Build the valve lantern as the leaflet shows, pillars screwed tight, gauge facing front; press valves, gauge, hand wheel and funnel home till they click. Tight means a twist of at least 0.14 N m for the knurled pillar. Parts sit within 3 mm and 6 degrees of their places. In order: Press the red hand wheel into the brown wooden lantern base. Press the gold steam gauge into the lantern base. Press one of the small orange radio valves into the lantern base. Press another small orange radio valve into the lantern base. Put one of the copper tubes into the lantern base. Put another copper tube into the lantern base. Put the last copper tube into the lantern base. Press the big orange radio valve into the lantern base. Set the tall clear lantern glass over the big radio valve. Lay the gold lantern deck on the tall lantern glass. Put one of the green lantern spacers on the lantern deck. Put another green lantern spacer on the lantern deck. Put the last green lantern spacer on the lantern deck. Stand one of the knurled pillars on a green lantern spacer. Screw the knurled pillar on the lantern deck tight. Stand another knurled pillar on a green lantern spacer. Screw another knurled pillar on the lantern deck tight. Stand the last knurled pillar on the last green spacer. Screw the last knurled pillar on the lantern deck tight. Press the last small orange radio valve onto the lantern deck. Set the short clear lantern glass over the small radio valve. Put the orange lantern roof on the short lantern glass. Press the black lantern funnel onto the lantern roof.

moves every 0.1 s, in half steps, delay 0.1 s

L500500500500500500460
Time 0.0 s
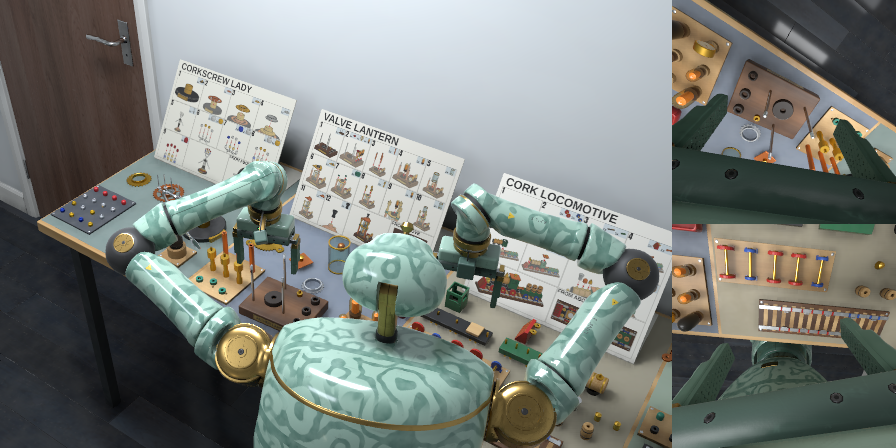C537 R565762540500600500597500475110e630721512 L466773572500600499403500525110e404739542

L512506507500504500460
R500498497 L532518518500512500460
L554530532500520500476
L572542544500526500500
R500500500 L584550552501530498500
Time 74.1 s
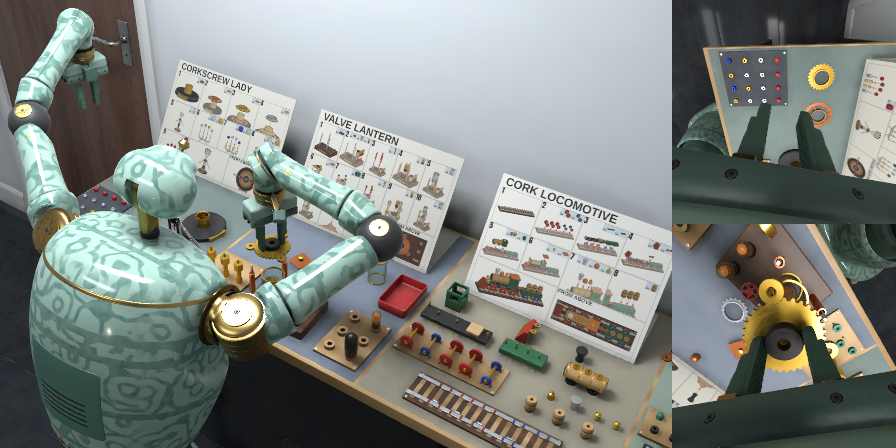C537 R467779594501600501414501448037e525739553 L341752707500600500574500567028e326729644

R501530483
R498510493499502502500
hold
hold
R500506500500498500500
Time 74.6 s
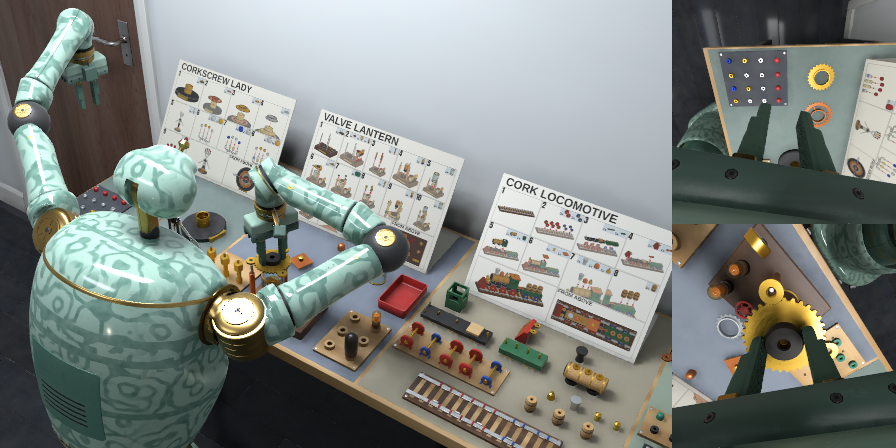C537 R467783592500600500414500449037e526742552 L341752708500600500574500567028e326729644

R500512500
R500514497
R500516497
R500526500
R498536499
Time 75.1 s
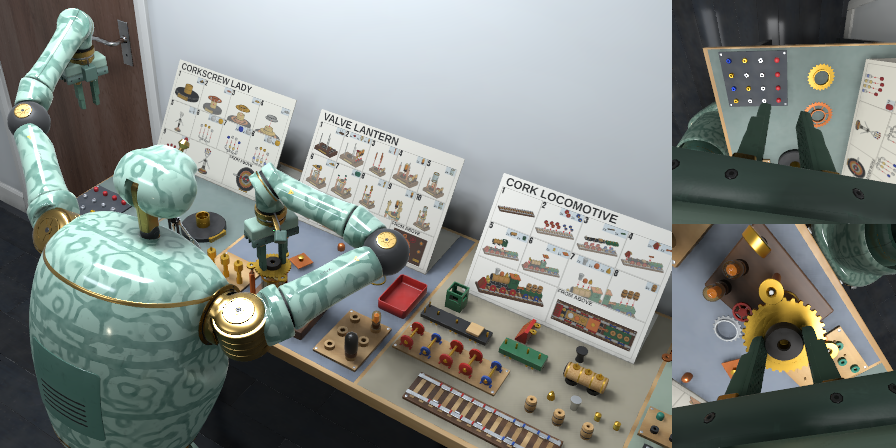C537 R467789592500600500414500449037e527745552 L341752708500600500574500567028e326729644

R498524499
hold
R500500497
hold
R500500497500500500510
hold
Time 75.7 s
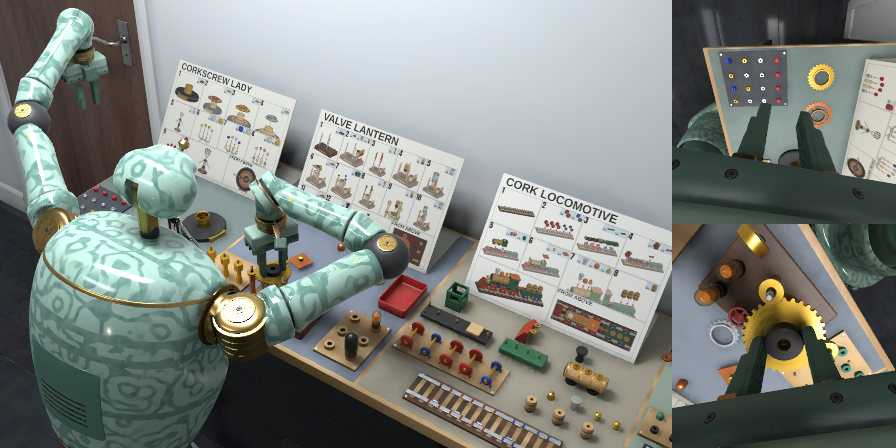C537 R467792592500600500414500449037e527747552 L341752708500600500574500567028e326729644

hold
hold
R500496500
R500476500
R496450499500498500500
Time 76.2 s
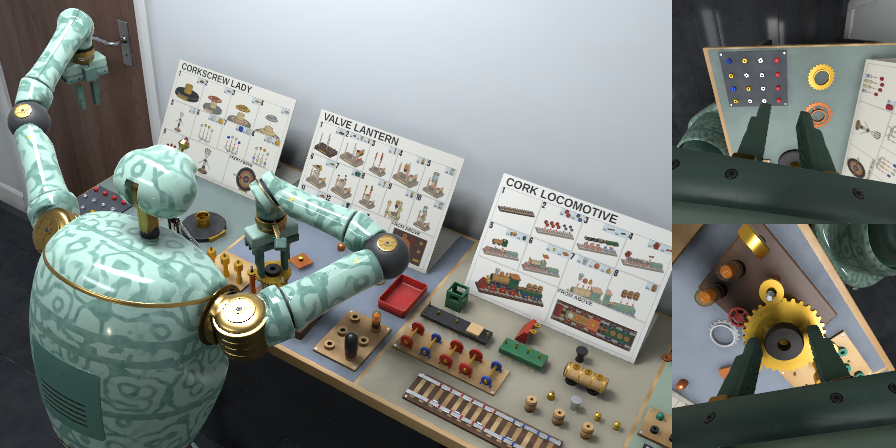C537 R467790592500600500414500449047e527745552 L341752708500600500574500567028e326729644

R476430507500488500500
R453428516500476500500
R422458526500462500500
R401496532500450500500
R400536534500450500500
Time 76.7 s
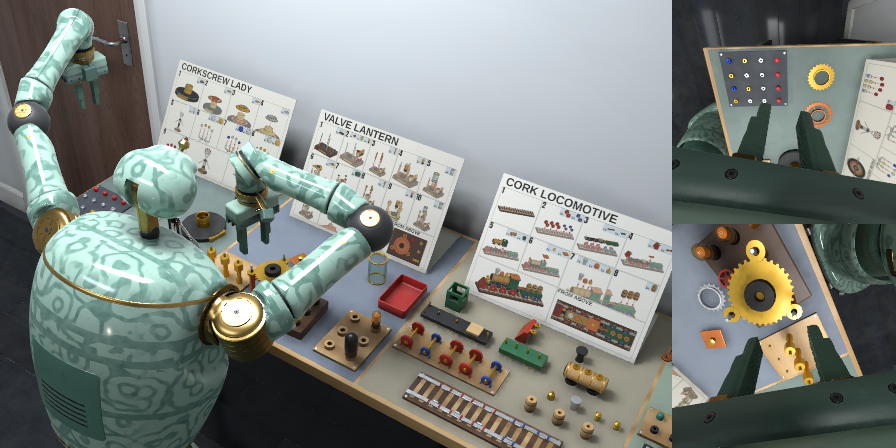C537 R451778597500600500432500427047e514735565 L341752708500600500574500567028e326729644

R409564529502454501500
R431586521502464501500
R454598514502476501500e473564540
R476596507e487570525
R493586499
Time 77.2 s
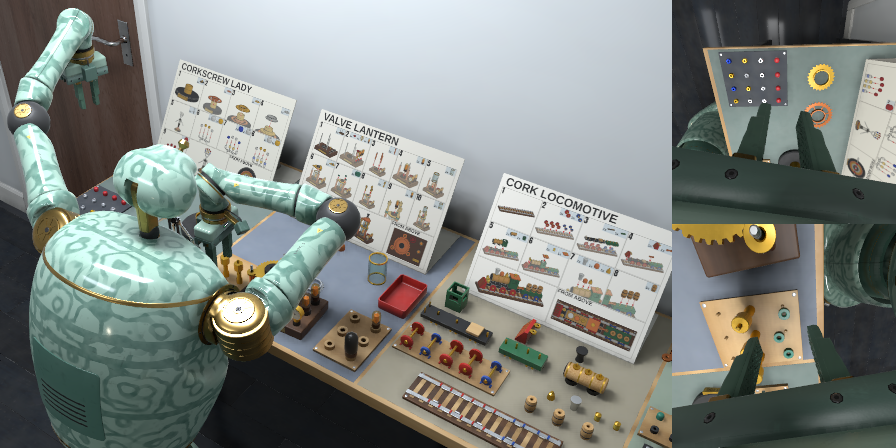C537 R435800603501600500455500411047e502748579 L341752708500600500574500567028e326729644

R500574497502498501500
R500558497
R498532499
R500510500
hold
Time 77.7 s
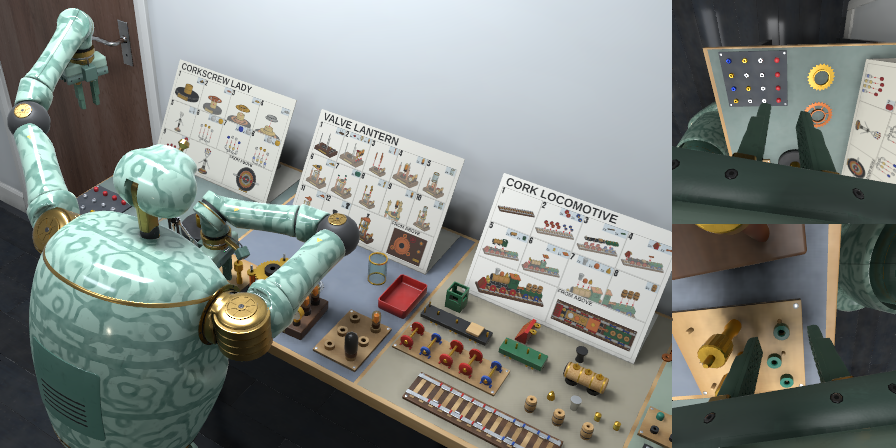C537 R435813603500600500456500410047e503756580 L341752708500600500574500567028e326729644

hold
R498500499500502500480
hold
R501498498500500500500
R501498498
R500502500
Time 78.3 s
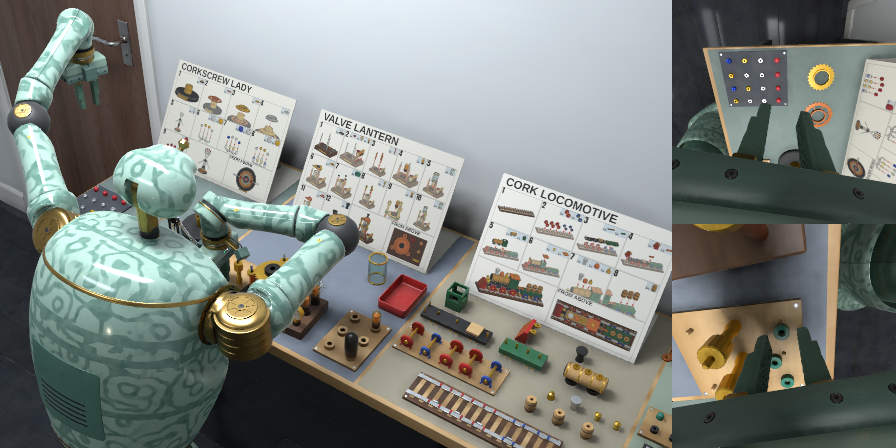C537 R435813603500600500455500411027e503756580 L341752708500600500574500567028e326729644

R500518500
R503534500
R503524500
R500506500
hold
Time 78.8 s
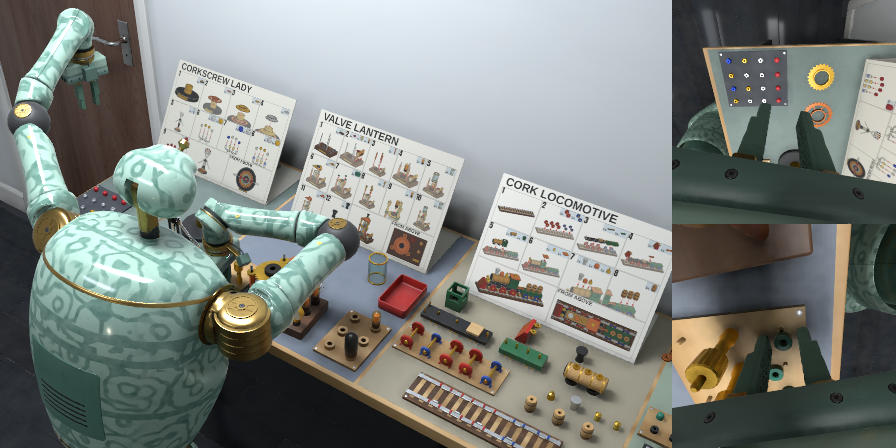C537 R435818603500600500455500411027e503759580 L341752708500600500574500567028e326729644

hold
R501500498500500500472
hold
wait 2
R500494500
R500474500
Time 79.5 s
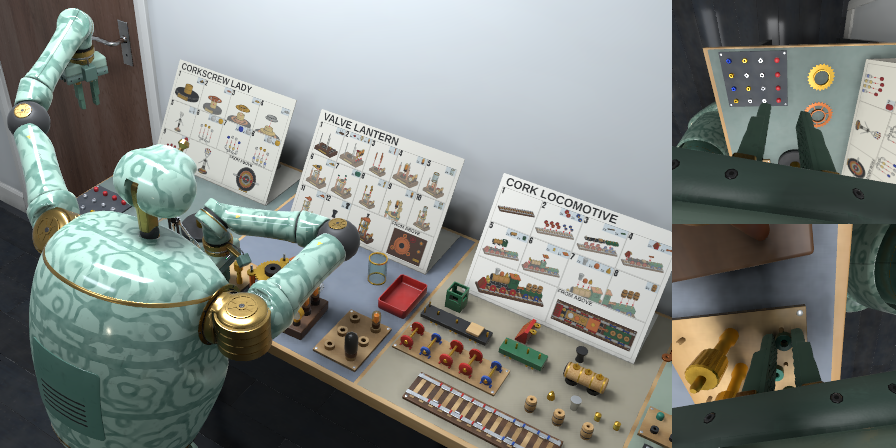C537 R435818603500600500455500411016e503759580 L341752708500600500574500567028e326729644

R498450499
R503424497
R508406494
R523400485
R540400476
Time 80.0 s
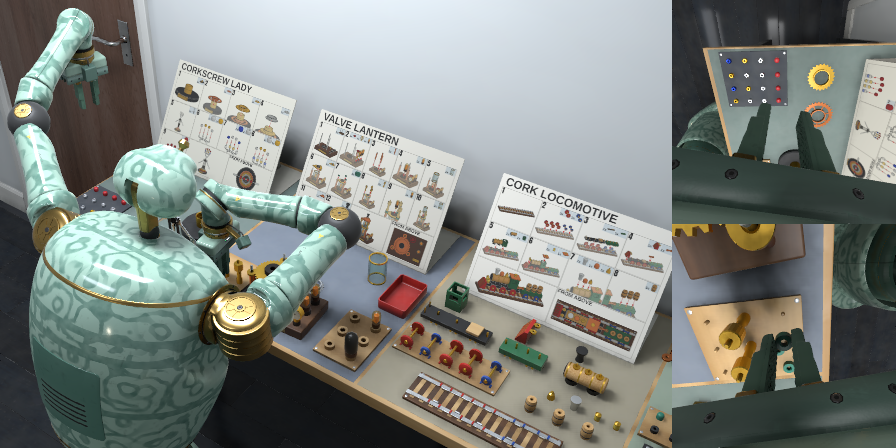C537 R436799602500600500455500411016e505745576 L341752708500600500574500567028e326729644

R558406467e546450447
R569420461
R582450451
R596478444498502499500
R598494444
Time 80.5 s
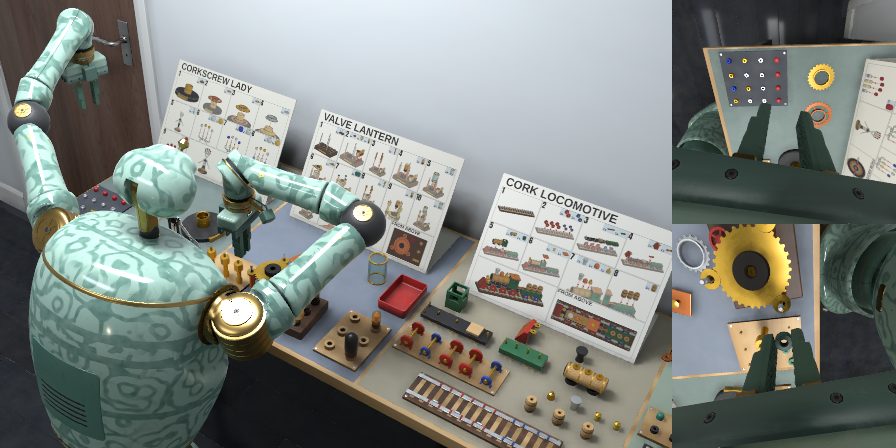C537 R455780592500600501455501411016e521736556 L341752708500600500574500567028e326729644

R590502447
R563520461
R536534475
R517526488
hold
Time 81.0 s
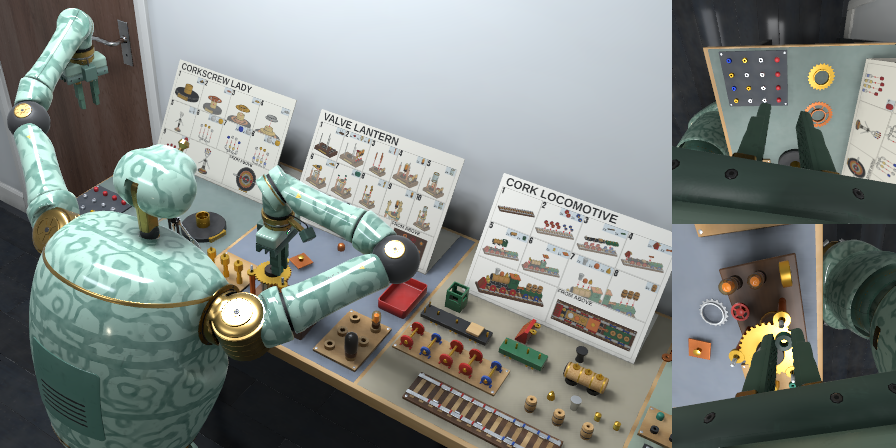C537 R473784581500600500454500411016e531740540 L341752708500600500574500567028e325729644

hold
hold
R500506500
R502514501
R500516500
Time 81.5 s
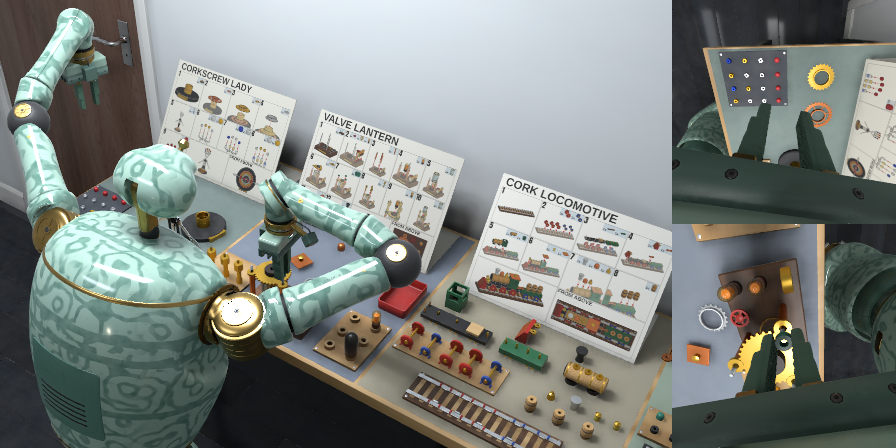C537 R473786581500600500454500411016e531741540 L341752708500600500574500567028e325729644

R498516499
R498522499
R500530497
R500518497
R500506497
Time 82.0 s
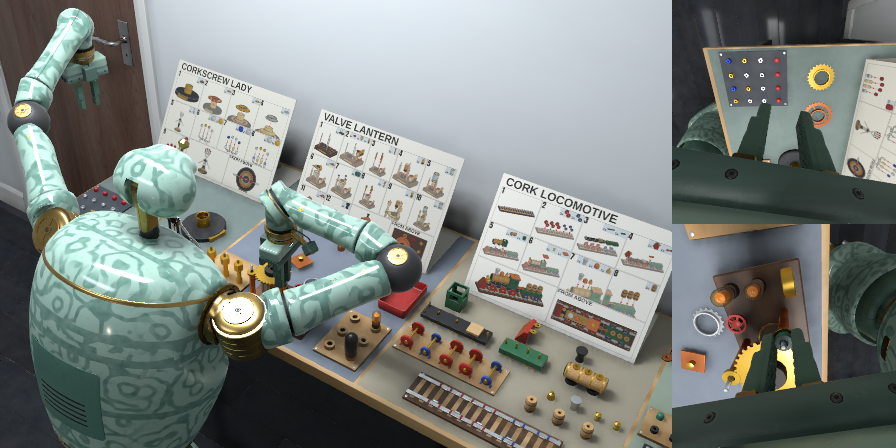C537 R473791581500600500454501411016e532744540 L341752708500600500574500567028e325729644

hold
hold
R500502497499500502512
hold
hold
hold
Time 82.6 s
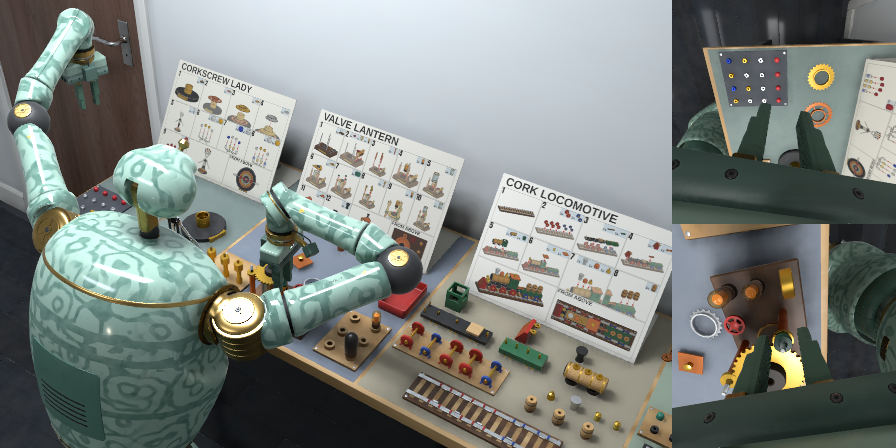C537 R473792581499600500454500411028e532745540 L341752708500600500574500567028e326729644

R499494502
R496474502501504498500
R486456507501512498500
R457462527500534500500
R428476547500556500500
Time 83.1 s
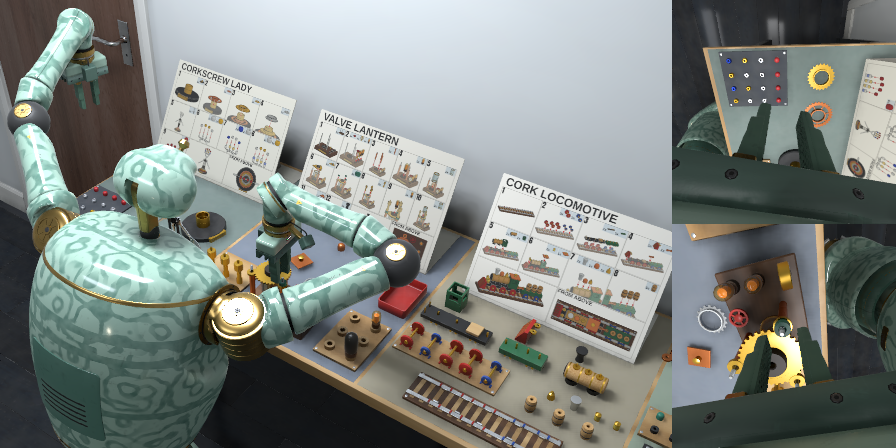C537 R469785584500600501443500418028e529741546 L341752707500600500574500567028e325729644

R410492558500570500500
R405508562500576500500
R405526559500576500500
R408542559502572501500e422544588
R412552557502570501500e425554575
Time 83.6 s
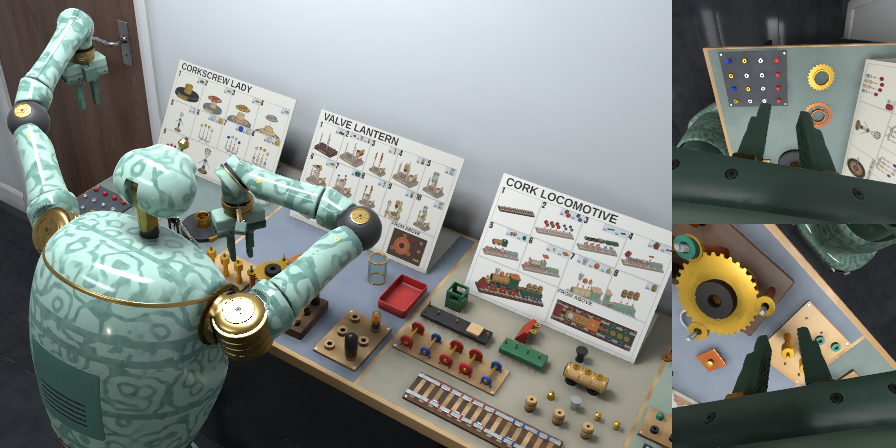C537 R444789601500600499404500473028e509745573 L341752708500600500574500567028e325729644

R418562552503566500500e425556563
R436574540503552500500
R454582527502536501500
R476576514502520501500
R492562504
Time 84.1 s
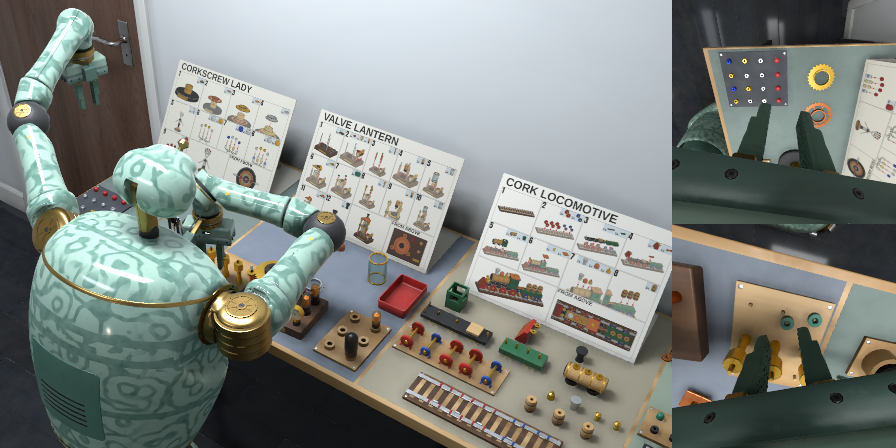C537 R428809611500600499401501515028e495760584 L341752708500600500574500567028e325729644

R498534499
R501510498
hold
hold
R500518500
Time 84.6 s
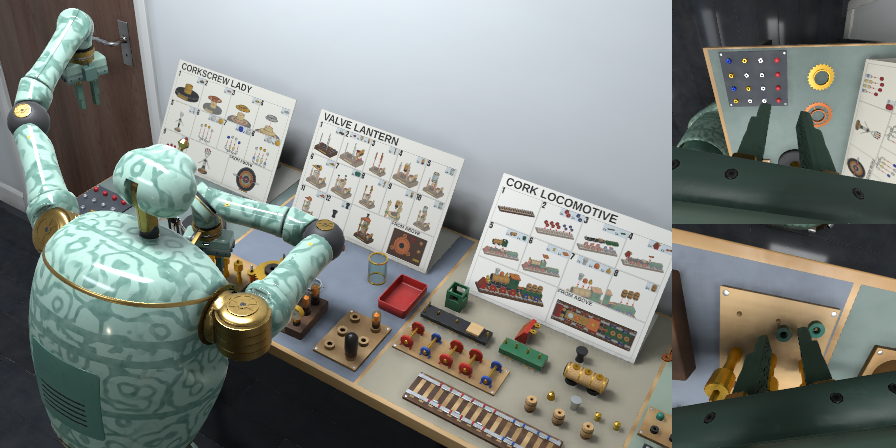C537 R428813611500600499401500516028e495763584 L341752708500600500574500567028e325729644

R502534501502500501500
R503526500
R501508498
hold
hold
R500498500501500498472
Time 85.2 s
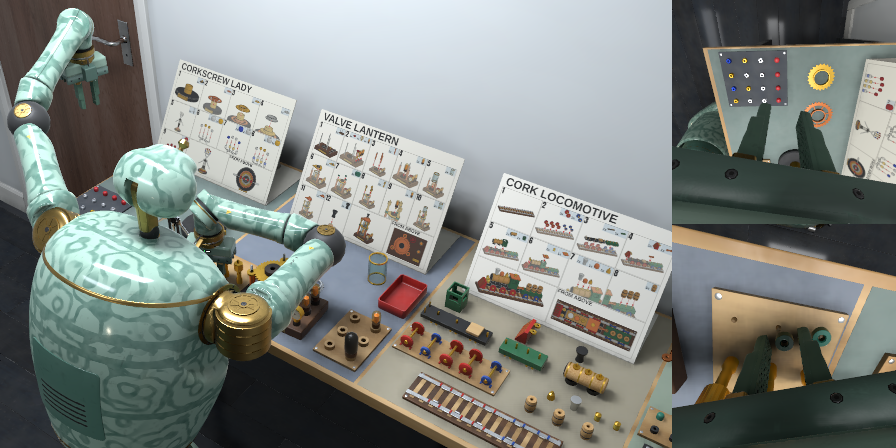C537 R429818611499600500401499516028e496766584 L341752708500600500574500567028e325729644

hold
hold
hold
R500496497
R500474497
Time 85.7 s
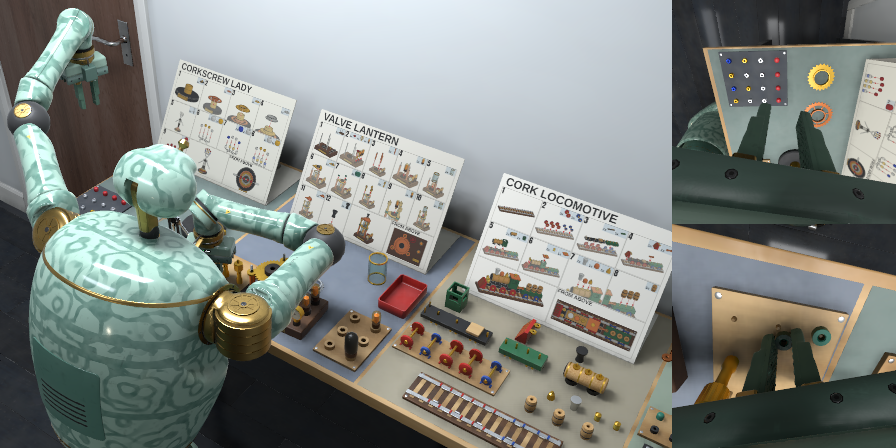C537 R429818611500600501401500516016e496766584 L341752708500600500574500567028e325729644

R500448500
R500422500
R504402498
R526400493
R553406489e539446472
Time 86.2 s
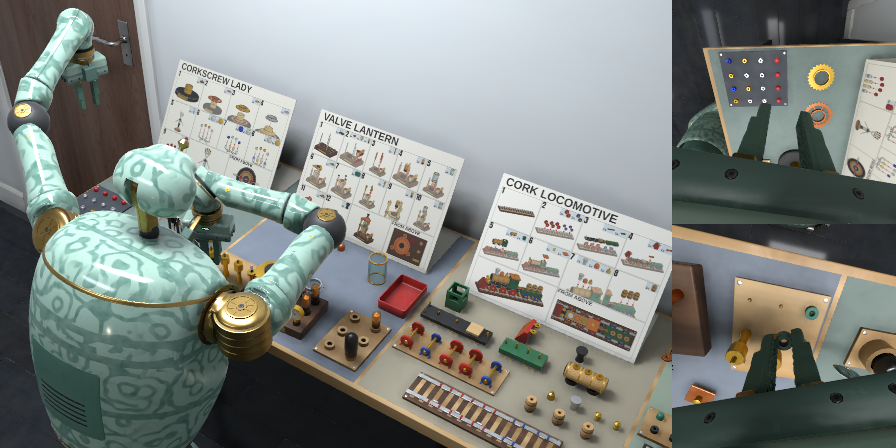C537 R431796611500600501401500516016e497751583 L341752708500600500574500567028e325729644

R581426484
R600448479497502500500
R608458475
R610460477498502499500
R607468477
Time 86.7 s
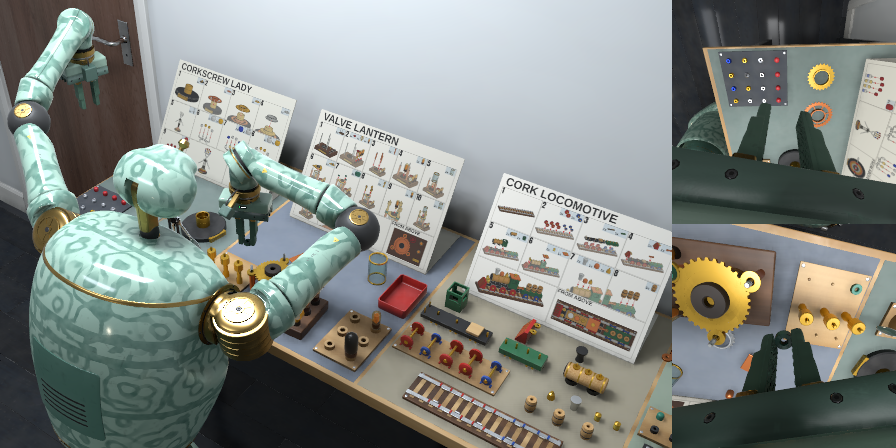C537 R457781605499600501401499517016e516742566 L341752708500600500574500567028e326729644

R600484479498502499500
R570516485
R532542493
R510534498
hold
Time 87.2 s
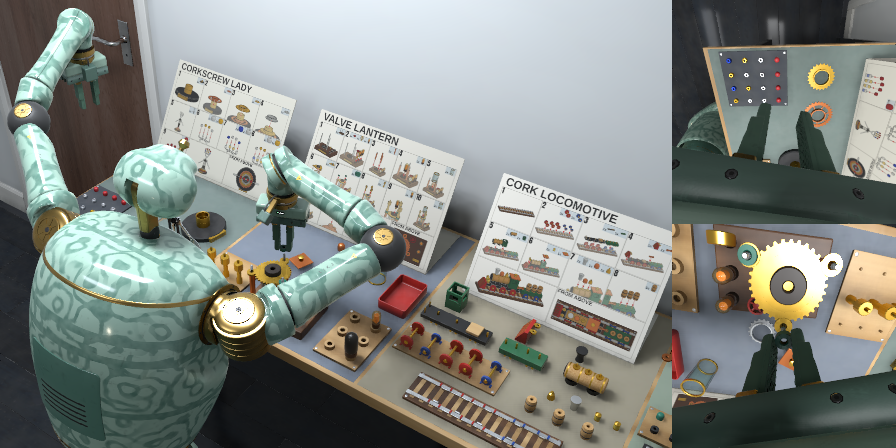C537 R473784602500600500402500517016e525744554 L341753708500600500574500567028e325729644

hold
hold
R500506500
R502512501
R500514500
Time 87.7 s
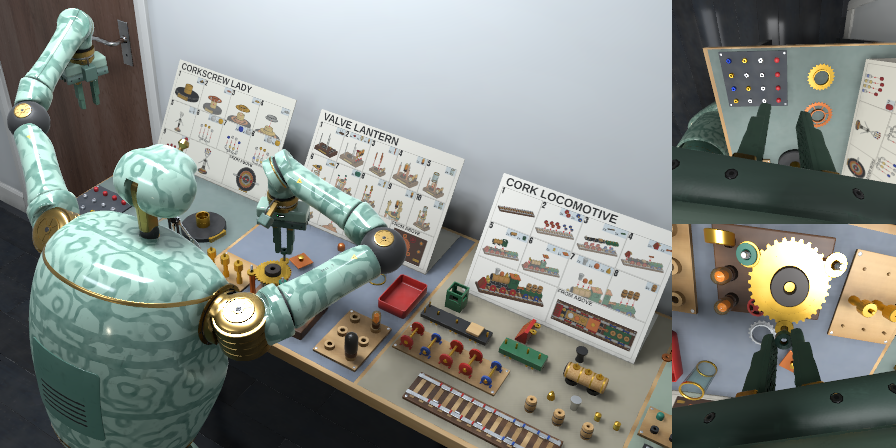C537 R473786602500600500402500517016e525745554 L341752708500600500574500567028e325729644

R498514499
R498522499
R500528500
R501518498
R500506497
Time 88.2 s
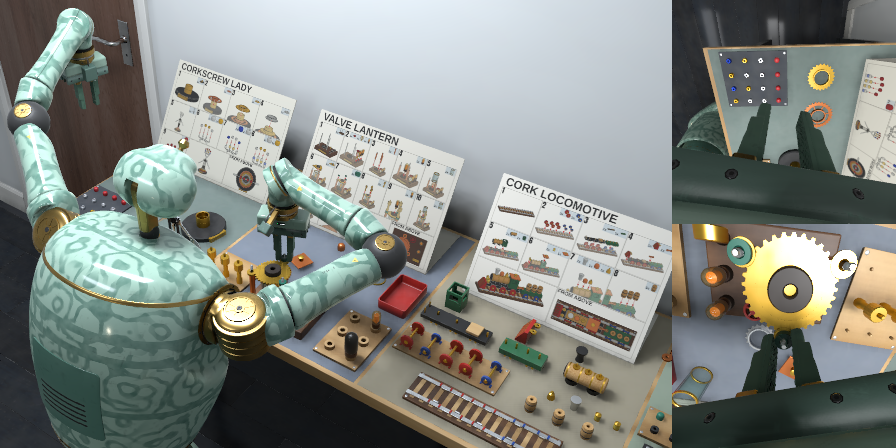C537 R473791602500600500402500517016e526748555 L341752708500600500574500567028e325729644

hold
R500504497500500500500
R500504497500500500512
hold
hold
R500498500
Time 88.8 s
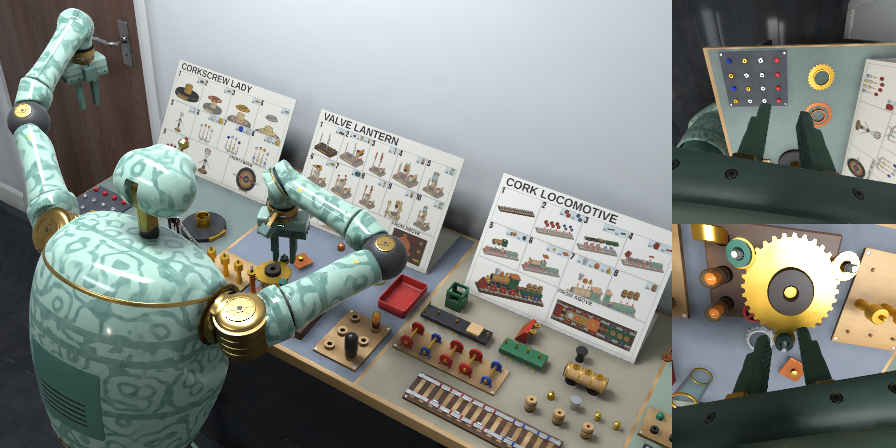C537 R473792602500600500402500517028e526749554 L341752708500600500574500567028e326729644

R500494500
R500472500
R494448501
R473430504500496500500
R447428508500488500500
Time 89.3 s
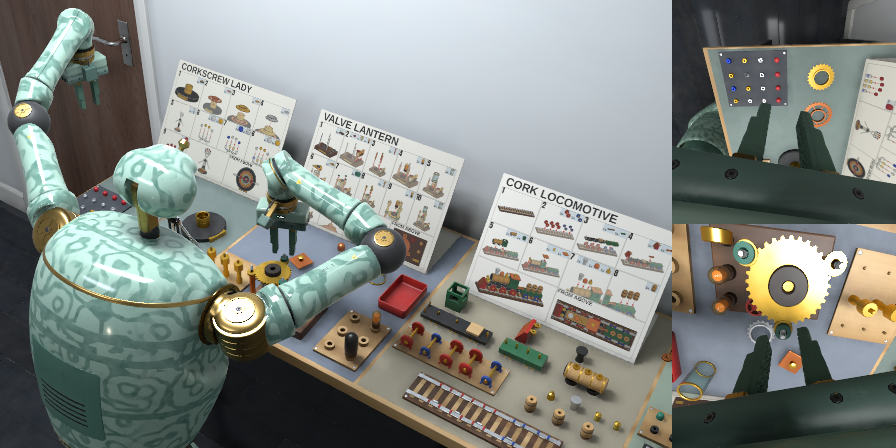C537 R470782603500600500401500516028e524742556 L341752708500600500574500567028e325729644

R415454515500482500500e445472561
R391486522500478500500
R382504524500474500500
R377506523500474500500
R377508523502474501500
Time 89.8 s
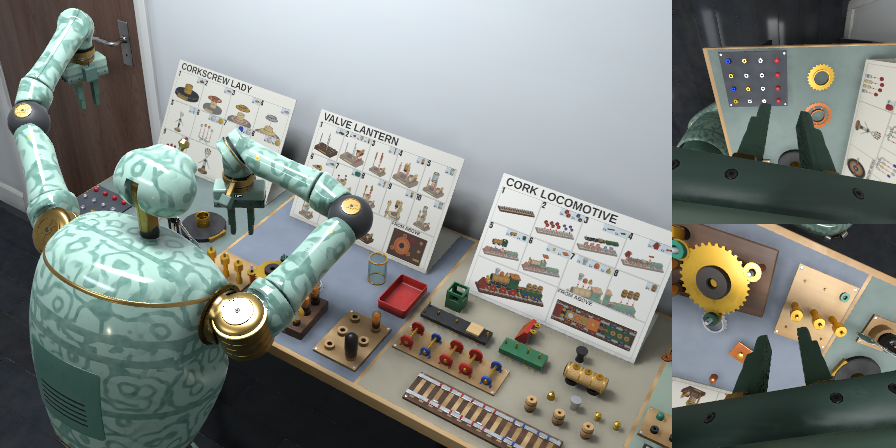C537 R442777609501600500400501495028e504737575 L341752708500600500574500567028e326729644

R383514523502476501500
R406542516502480501500
R434572511502486501500
R466586506e481562523
R490586502502498501500e499568514
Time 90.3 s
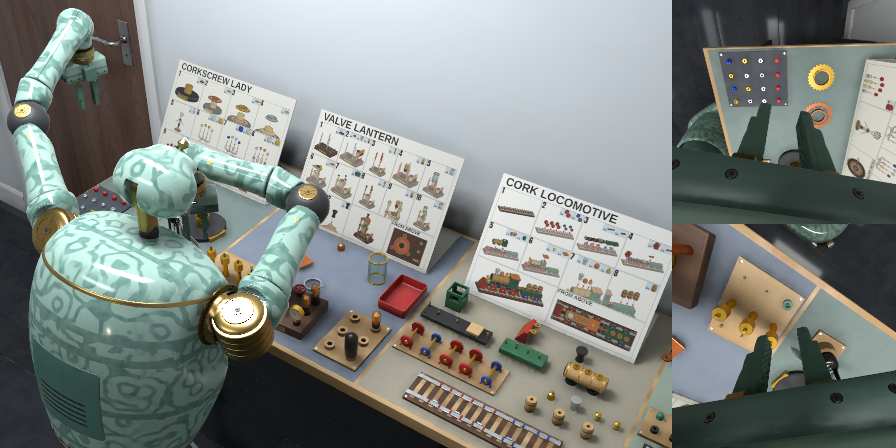C537 R420790613501600500402501479028e486744587 L341752708500600500574500567028e326729644

R498586499
R498582499
R498574499
R501560498
R501532498
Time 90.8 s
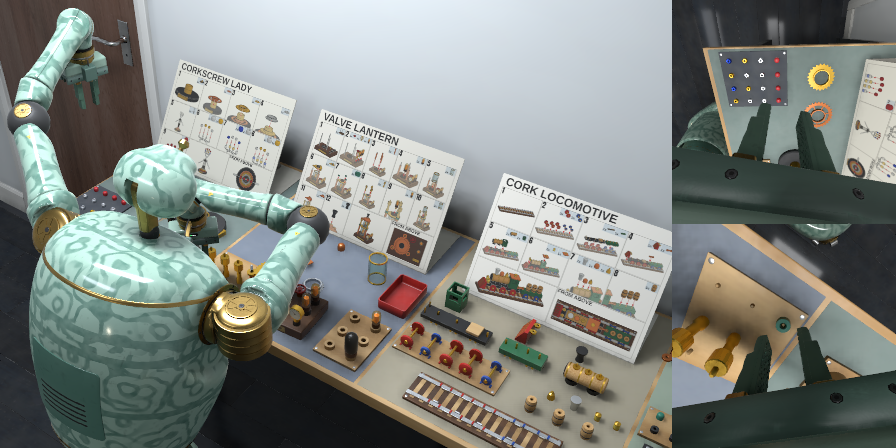C537 R420812614501600500402501479028e487759588 L341752708500600500574500567028e325729644

R500510497
hold
R500498500
R500502500
R501518498
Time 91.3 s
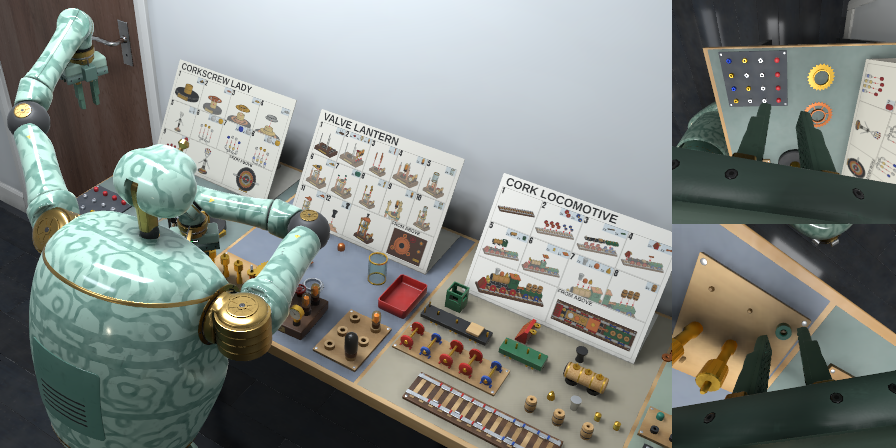C537 R420813614500600500402500479028e487760588 L341752708500600500574500567028e326729644

R501532498499500502500
R500522500
R500508500
hold
hold
